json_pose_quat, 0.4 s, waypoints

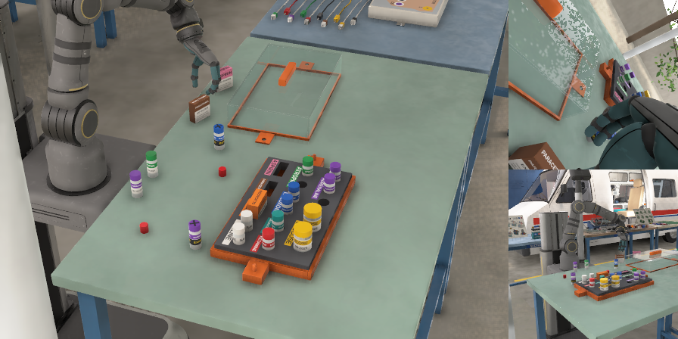R 260 285 95, -8 -24 -97, 94 -34 1, 38, tips 12 14 105, 18 65 106, 3 65 105. Camera 1003 -1361 1120, -29 77 -58, 94 34 -1
{"arm": {"position": [0.260, 0.285, 0.095], "rotation": [0.075, 0.813, 0.569, -0.102], "gripper": 0.038, "thumb": [0.012, 0.014, 0.105], "index": [0.018, 0.065, 0.106], "middle": [0.003, 0.065, 0.105]}}

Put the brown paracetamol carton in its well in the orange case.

{"arm": {"position": [0.247, 0.288, 0.080], "rotation": [0.074, 0.814, 0.566, -0.108], "gripper": 0.039}}
